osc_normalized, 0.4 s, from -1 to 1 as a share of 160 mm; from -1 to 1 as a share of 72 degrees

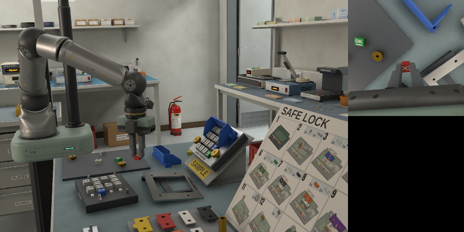R 530 324 66, 0 0 -100, 61 79 0, 17. Base. Camera 1634 119 428, -94 28 -21, 29 96 -3

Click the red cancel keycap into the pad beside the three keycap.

[0.343, -0.166, 0.012, 0.001, 0.002, -0.592, 0.85, 0.000, 0.000, 0.000]
